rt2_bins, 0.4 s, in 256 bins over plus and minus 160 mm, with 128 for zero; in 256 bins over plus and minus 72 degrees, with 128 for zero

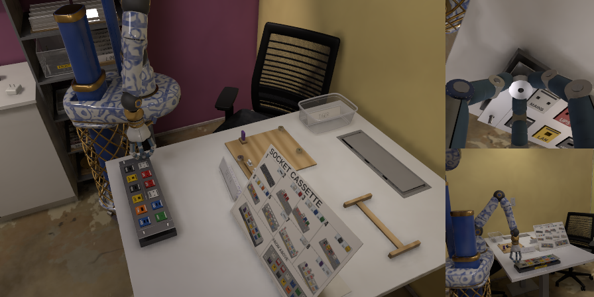R 122 -308 68, 0 -1 -100, 49 -87 1, 20, tips 0 -17 146, 16 10 146, -16 9 146. Base. Camera 514 -1331 962, -5 77 -64, 100 5 -2

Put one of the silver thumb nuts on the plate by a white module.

0 130 129 128 129 128 40 246 128 128 128 128 128 128 128 128 128 128 128 128
